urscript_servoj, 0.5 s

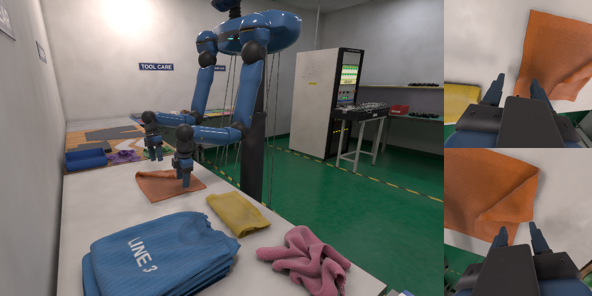R joints -14 12 92 11 -104 -8, 490 -75 867, -4 18 -98, 41 -90 -18, 47. L joints 10 8 96 12 -106 -9, 477 241 859, 0 -21 -98, -3 -98 21, 56. Torso joints 727. Base. Camera 819 1080 1278, -52 -80 -29, -84 55 -1
servoj([-0.2360, 0.2165, 1.6029, 0.1889, -1.8146, -0.1417]) # right
rq_move(127) # right
servoj([0.1802, 0.1386, 1.6758, 0.2173, -1.8485, -0.1505]) # left
rq_move(102) # left
set_torso([0.727])
set_base([0.000, 0.000, 0.0000])

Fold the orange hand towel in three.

servoj([-0.1796, 0.1923, 1.5661, 0.3112, -1.7148, 0.1333]) # right
rq_move(118) # right
set_base([0.000, 0.000, -0.0001])
